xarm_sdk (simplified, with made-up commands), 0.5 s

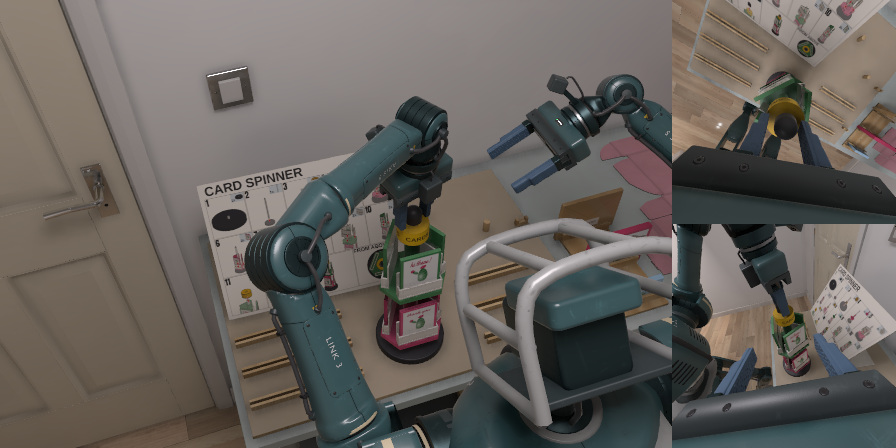R 443 -137 427, 0 88 -48, 100 0 0, 80. L 442 30 373, 7 1 -100, 30 -95 1, 42. Base. Camera -299 335 1202, 67 -15 -73, -29 -96 -6
right.set_servo_cartesian([443.2, -136.8, 427.0, 179.8, -61.2, 90.2])
right.set_gripper_position(618)
left.set_servo_cartesian([442.5, 30.2, 373.1, 179.4, -4.3, 17.6])
left.set_gripper_position(321)
base.move(0.0, 0.0, 0.0)

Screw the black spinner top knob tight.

right.set_servo_cartesian([443.2, -136.8, 427.1, 179.8, -61.3, 90.2])
left.set_servo_cartesian([442.0, 30.9, 373.1, 179.3, 0.1, 17.6])
